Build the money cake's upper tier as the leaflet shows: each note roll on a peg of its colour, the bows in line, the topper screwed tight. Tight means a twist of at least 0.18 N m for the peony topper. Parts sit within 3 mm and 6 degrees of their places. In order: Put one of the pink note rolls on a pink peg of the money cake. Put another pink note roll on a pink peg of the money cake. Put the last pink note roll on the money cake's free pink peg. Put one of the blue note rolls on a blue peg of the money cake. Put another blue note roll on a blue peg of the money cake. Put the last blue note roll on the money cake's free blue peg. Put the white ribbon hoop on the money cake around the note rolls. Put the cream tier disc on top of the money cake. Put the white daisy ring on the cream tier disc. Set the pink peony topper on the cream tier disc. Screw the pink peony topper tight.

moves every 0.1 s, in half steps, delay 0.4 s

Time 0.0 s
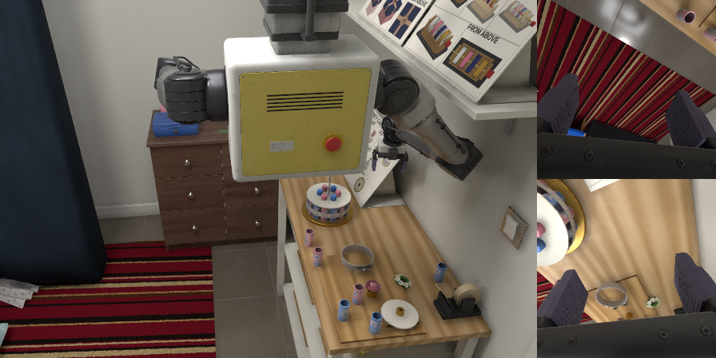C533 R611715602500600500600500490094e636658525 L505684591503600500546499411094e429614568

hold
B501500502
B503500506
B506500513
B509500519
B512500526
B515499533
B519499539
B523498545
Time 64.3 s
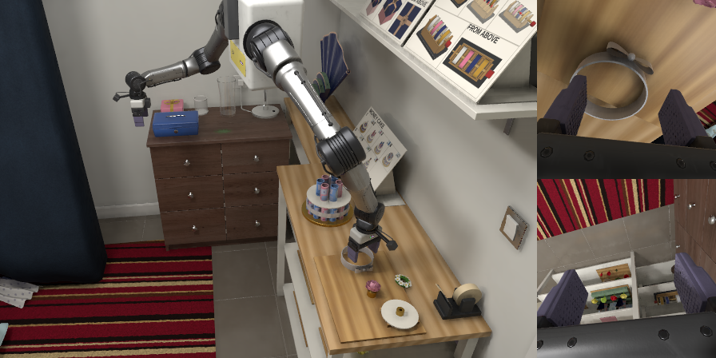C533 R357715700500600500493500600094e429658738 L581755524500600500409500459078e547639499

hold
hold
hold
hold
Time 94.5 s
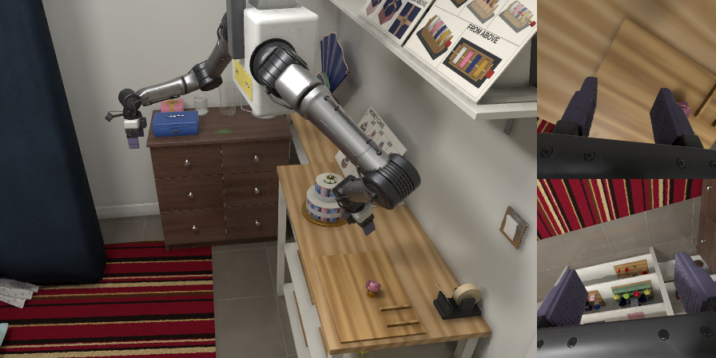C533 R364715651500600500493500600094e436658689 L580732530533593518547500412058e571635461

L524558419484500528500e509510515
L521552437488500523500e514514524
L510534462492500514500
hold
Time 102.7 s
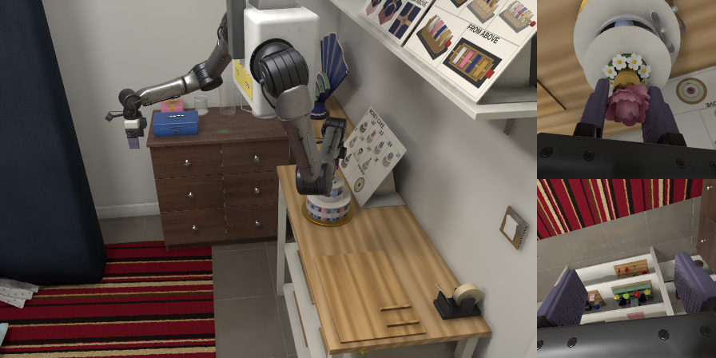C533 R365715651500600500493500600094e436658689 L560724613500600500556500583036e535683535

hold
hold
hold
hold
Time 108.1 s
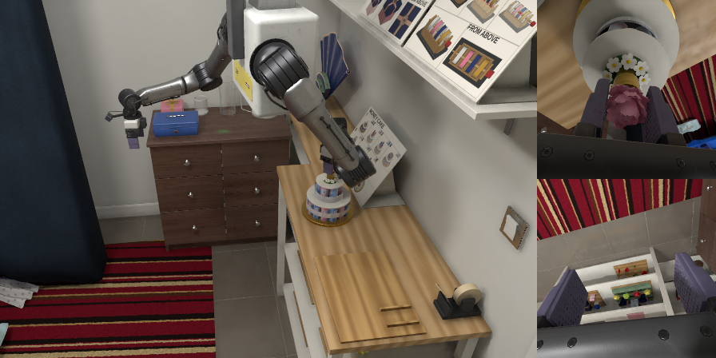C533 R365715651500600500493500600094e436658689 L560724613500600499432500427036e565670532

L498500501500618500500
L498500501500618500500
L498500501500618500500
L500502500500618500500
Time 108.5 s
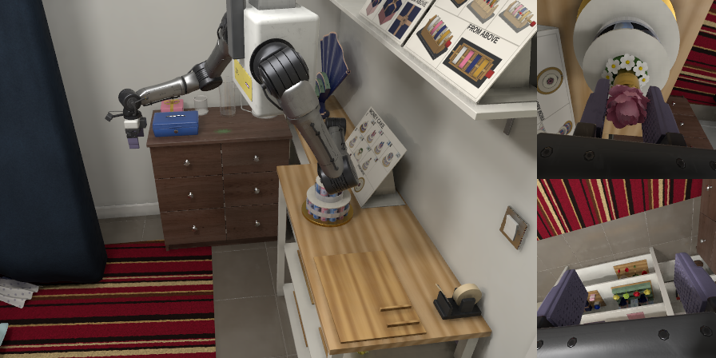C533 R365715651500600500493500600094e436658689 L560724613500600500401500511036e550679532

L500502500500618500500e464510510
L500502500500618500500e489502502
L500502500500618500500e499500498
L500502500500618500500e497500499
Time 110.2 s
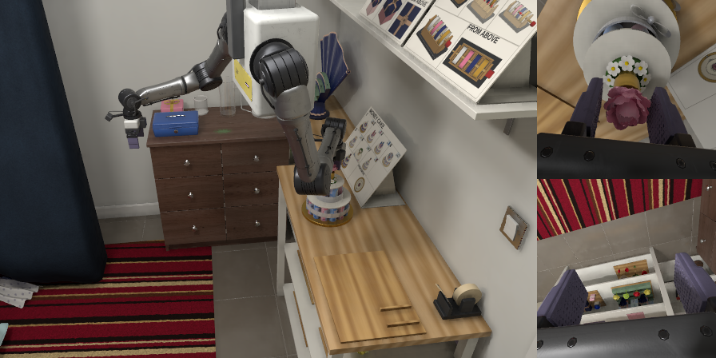C533 R365715651500600500493500600094e436658689 L560724613500600500572500570048e534684536

L502500499500384500500
L500500500500384500500
L500500500500384500500
L500500500501384502500
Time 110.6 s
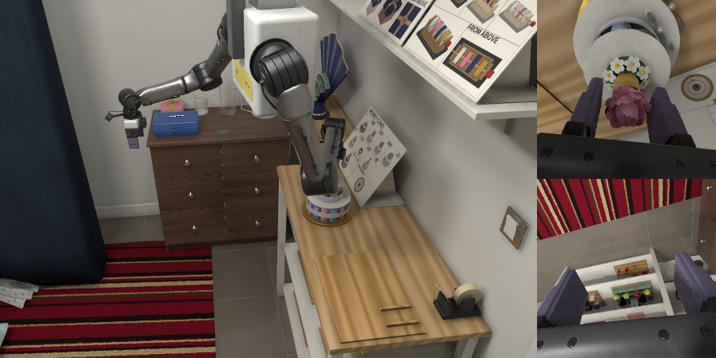C533 R365715651500600500493500600094e436658689 L560724613500600500528500596048e543681533

L500500500501384502500
L500500500500384500500
L502500499500384500500
L500498500498384501500
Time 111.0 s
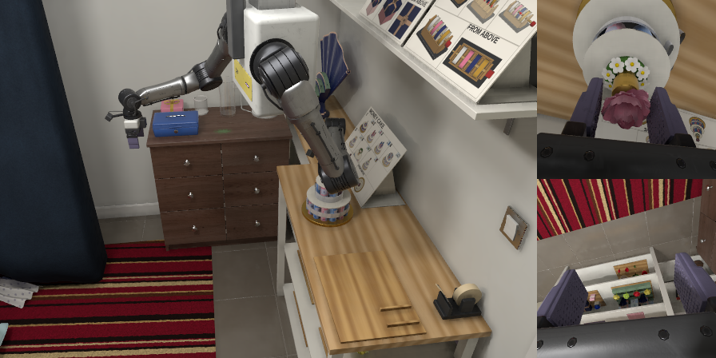C533 R365715651500600500493500600094e436658689 L560724613500600500449500586048e557675531

L500498500498384501500e541464511
L500500500500384500500
L500500500500384500500
L502500499500384500500
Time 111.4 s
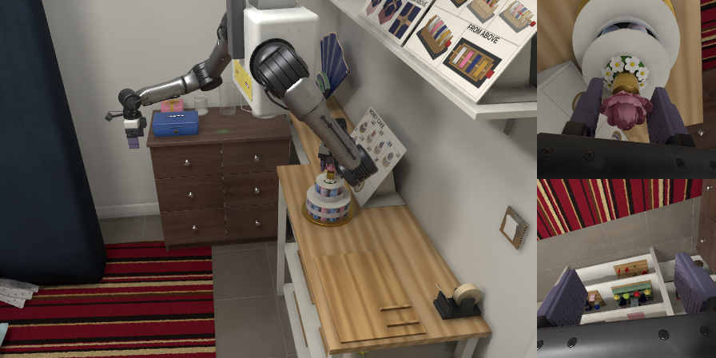C533 R365715651500600500493500600094e436658689 L560724613500600500402500520048e568667532

L501498502500386500500
L498500501500384500500e529462518
L498500501500384500500
L500500500498384501500e515480510
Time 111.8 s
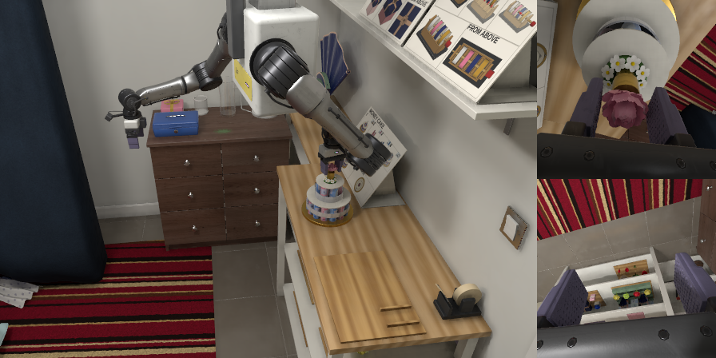C533 R365715651500600500493500600094e436658689 L560724613501600500419500442048e576659535

L503498501498384501500e504496502
L500500500500384500500e499502498
L500500500500384500500e501500497
L500500500500384500500e498504497
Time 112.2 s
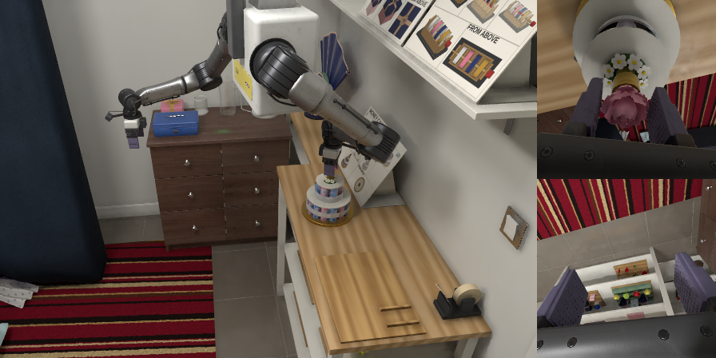C533 R365715651500600500493500600094e436658689 L560724613501600500487500401048e582652539

L500500500500384500500e502498499
L499500498500384500500e503494501
L500500500500390500480e510484508
L500500500500420500500
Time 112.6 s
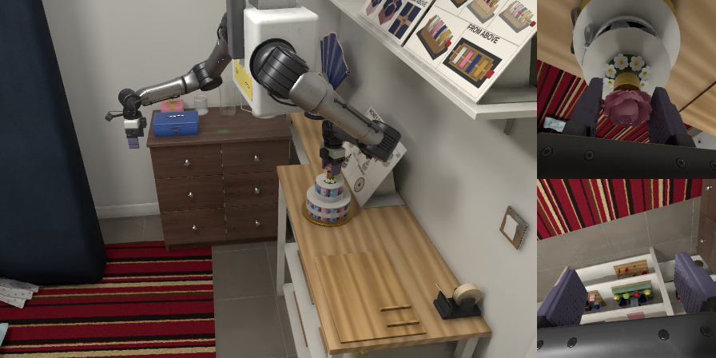C533 R365715651500600500493500600094e436658689 L560724613500600500564500423048e581652538

L501500502500454500500
L500500500500482500500
hold
hold
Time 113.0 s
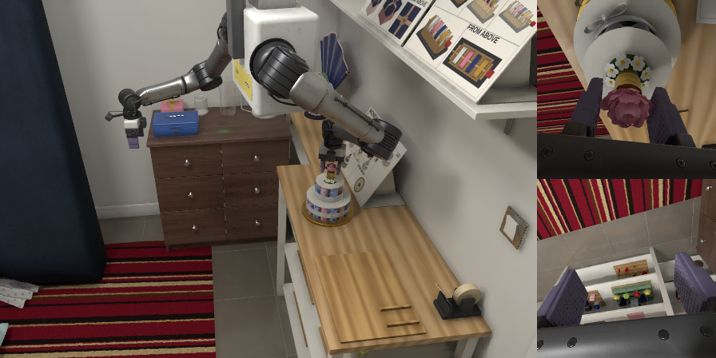C533 R365715651500600500493500600094e436658689 L560724613500600500599500485043e583650540

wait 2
L498500501501544502500
L498500501501590502500e479536480
L498500501500616500500
L498500501501618502500e468544477
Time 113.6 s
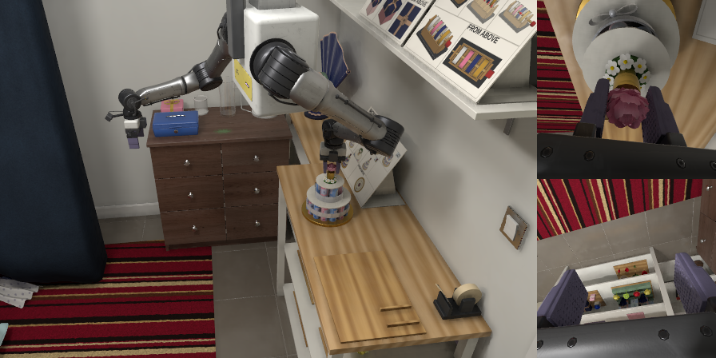C533 R365715651500600500493500600094e436658689 L560724613501600500600500493036e584649540

L498500501501618502500
L498500501501618502500e461544481
L500500500501618502500
L500500500500618500500
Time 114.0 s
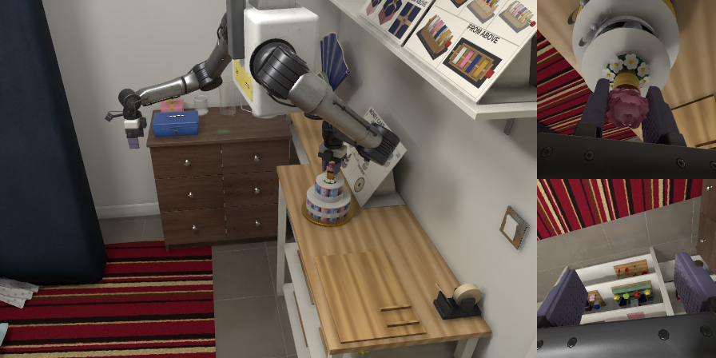C533 R365715651500600500493500600094e436658689 L560724613501600500572500430036e579656536

L500500500500618500500e455542487
L500500500500618500500
L500500500500618500500
L500500500500618500500e445538493
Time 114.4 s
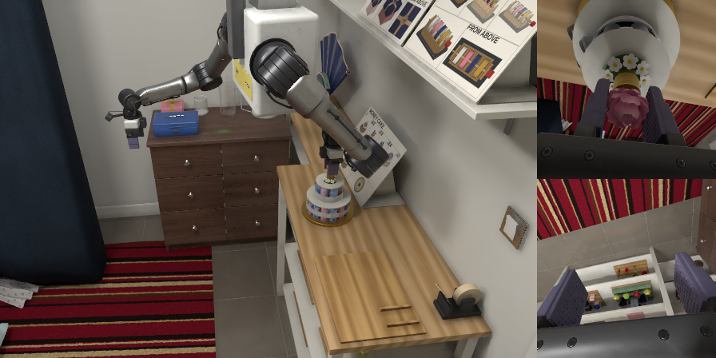C533 R365715651500600500493500600094e436658689 L560724613500600500498500400036e571664533

L500500500500616500500
L499500498500616500500
L499500498500616500500e438534502
L499500498500616500500
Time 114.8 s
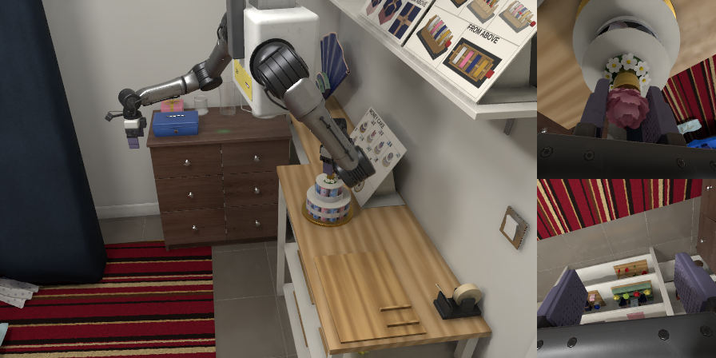C533 R365715651500600500493500600094e436658689 L560725613500600500424500435036e561672531

L499500498500616500500
L499500498500616500500e429526514
L499500498500616500500
L497500499500618500500e448514514
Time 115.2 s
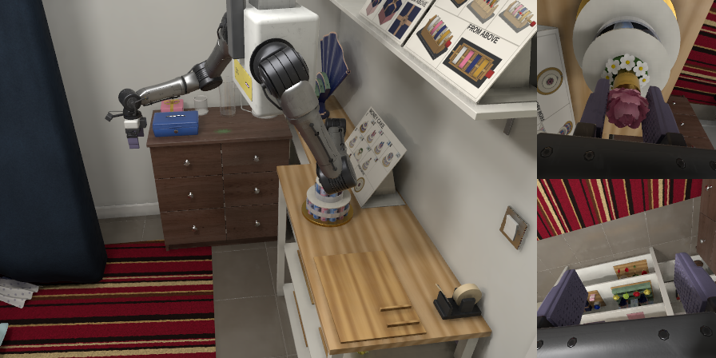C533 R365715651500600500493500600094e436658689 L560725613500600500400500501036e552677532

L497500499500616500500e476506507
L497500499500616500500e494502501
L497500499500616500500e498500501
L497500499500616500500e498500501
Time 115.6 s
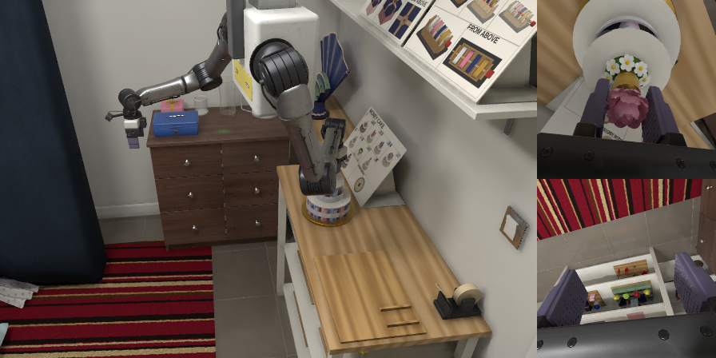C533 R365715651500600500493500600094e437658689 L560725613500600500441500581036e536683535

L497500499501616502500e497500499
L497500499501610502514e502500499
L497500499500580500512
L498500501500544500500
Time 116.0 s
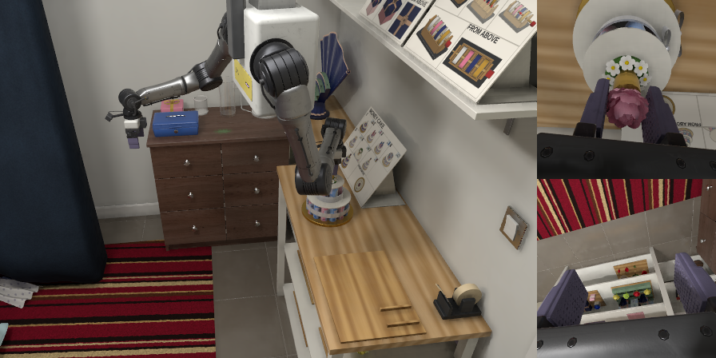C533 R365715651500600500493500600094e436658689 L560725613500600500519500598036e535683535

L498500501500518500500e496502500
hold
hold
hold
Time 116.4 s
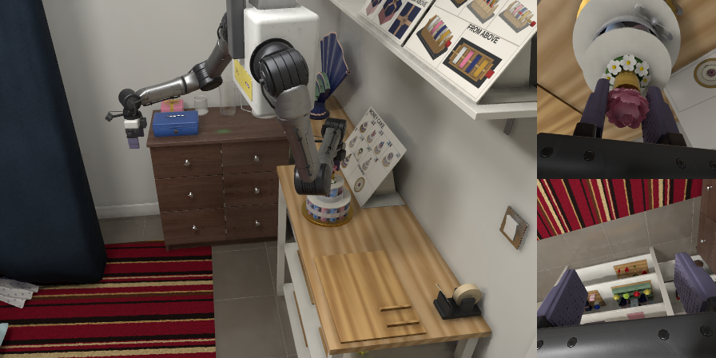C533 R364715651500600500493500600094e436658689 L560725613500600500570500572045e533684536

hold
hold
L500500500500454500500
L500500500500408500500
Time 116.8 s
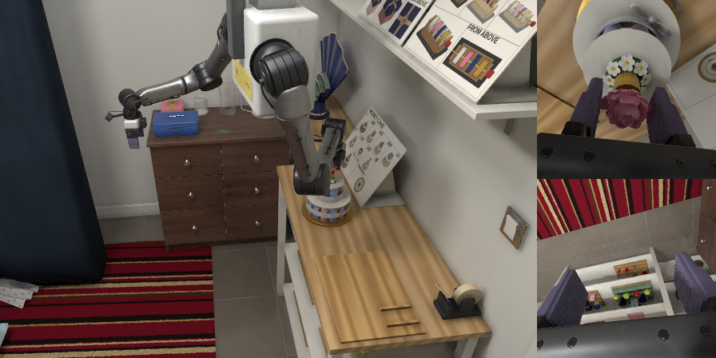C533 R365715651500600500493500600094e436658689 L560725613500600500572500570048e534684536

L503500498500386500500
L500500500500384500500
L498500501500384500500
L500498500500384500500
L502498499498384501500
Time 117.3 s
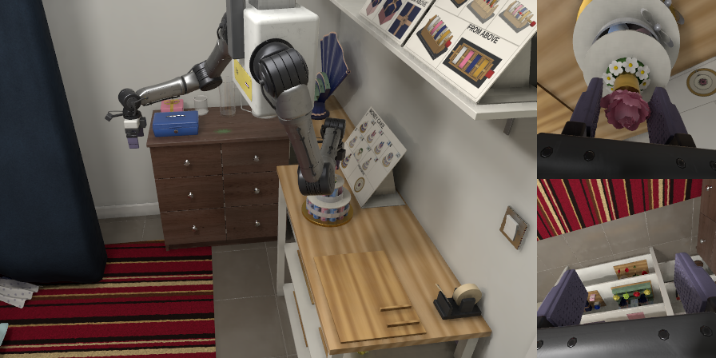C533 R365715651500600500493500600094e436658689 L560725613500600500538500592048e543681533

L502500499498384501500
L500500500499384503500
L500500500501384502500e549466504
L500500500500384500500
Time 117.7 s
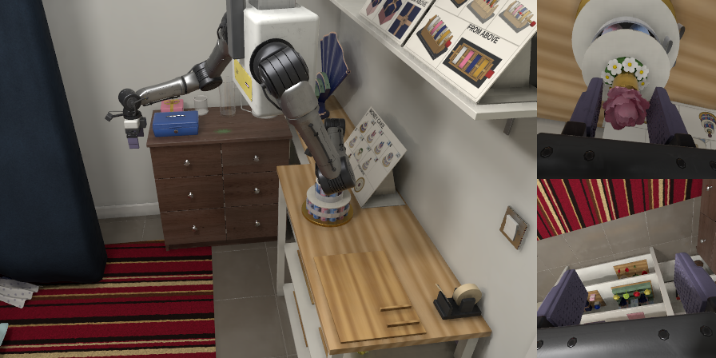C533 R365715651500600500493500600094e436658689 L560725613501600500458500591048e557675531

L498500501500384500500
L500498500500384500500
L502498499500384500500e539462512
L500500500500386500500
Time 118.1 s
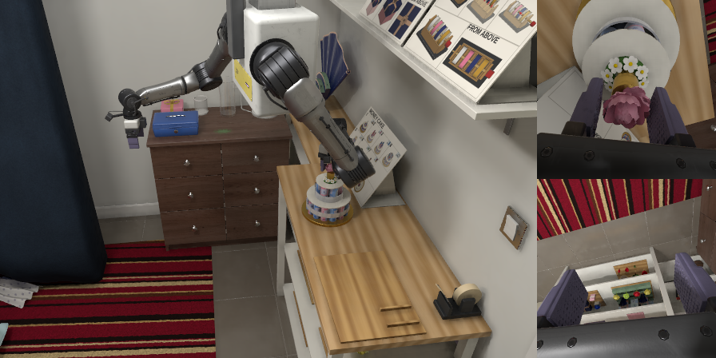C533 R365715651500600500493500600094e436658689 L560725613500600500405500530048e567668532

L500500500498384501500
L500500500498384501500
L500498500500384500500e527462519
L498500501501384502500e514482508
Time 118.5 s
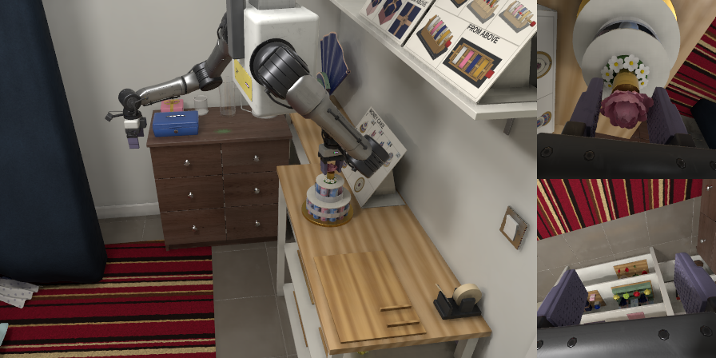C533 R365715651500600500493500600094e436658689 L560725613501600500413501451048e576660535

L500500500501384502500e508490505
L500500500500384500500e504496502
L500498500500384500500e500500500
L500500500500384500500e496506498
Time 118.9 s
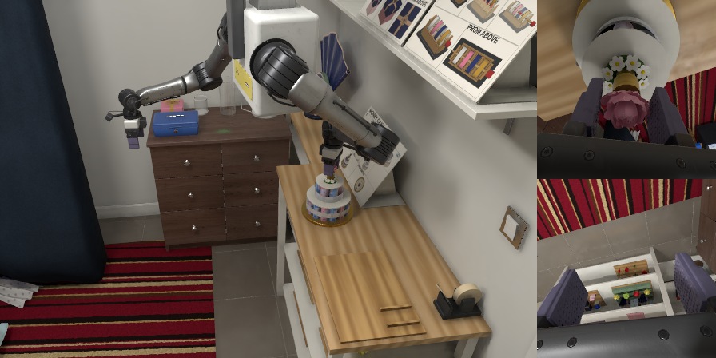C533 R365715651500600500493500600094e436658689 L560724613501600500477500403048e581652538

L502500499500384500500e500498500
L502500499500384500500e501496502
L500500500500390500480e506490506
L498500501500420500500
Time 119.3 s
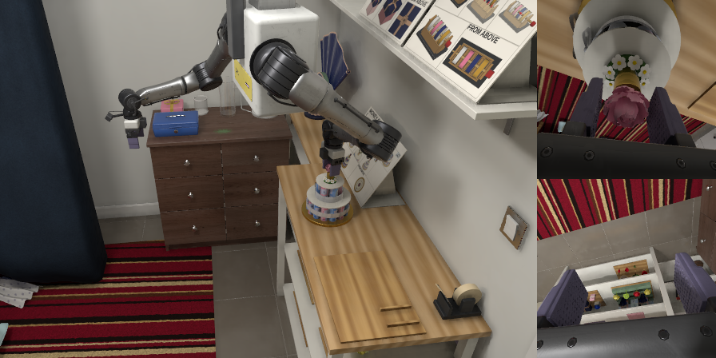C533 R365715651500600500493500600094e436658689 L560725613500600500556500417048e582652538

L501500502500454500500
L500500500500480500500
hold
hold
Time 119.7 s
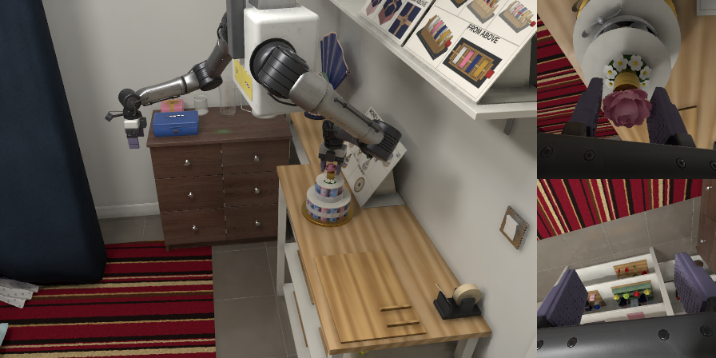C533 R364715651500600500493500600094e436658689 L560725613500600500598500480048e583650540

L497500499500502500492
hold
hold
L498500501500546500500
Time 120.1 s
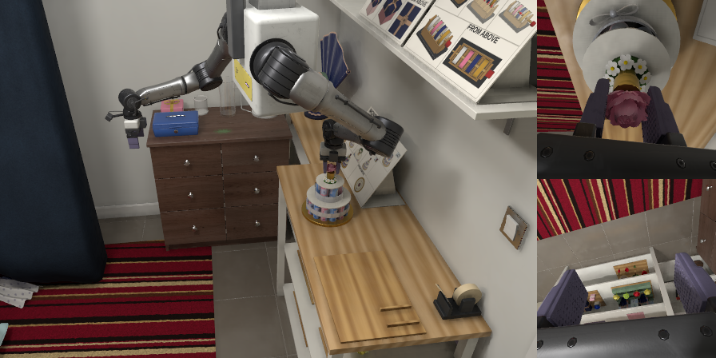C533 R365715651500600500493500600094e436658689 L560725613500600500600500494036e583649540

L498500501500592500500e479534480
L498500501500616500500
L498500501500618500500e468544477
L498500501500618500500
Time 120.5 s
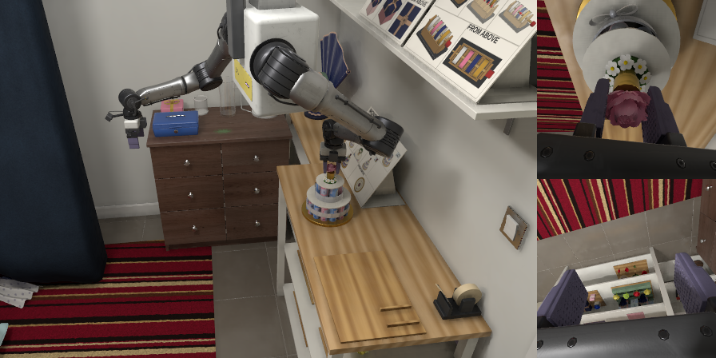C533 R365715651500600500493500600094e436658689 L560725613500600500599500483036e583650540

L498500501500618500500e463544480
L498500501500618500500
L498500501500618500500e456542484
L498500501500618500500
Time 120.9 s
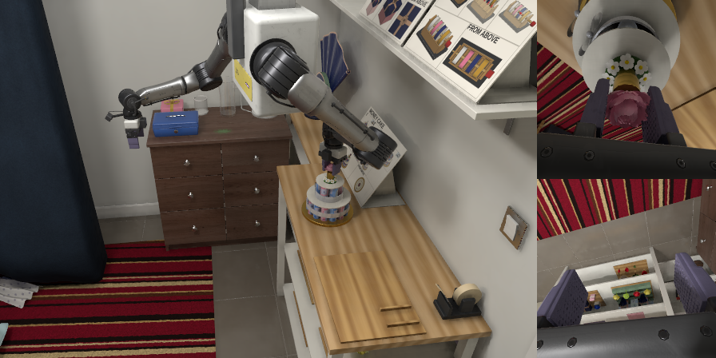C533 R365715651500600500493500600094e436658689 L560725613500600500556500417036e577659535

L498500501500618500500
L498500501500618500500e447540489
L498500501500618500500
L498500501500618500500
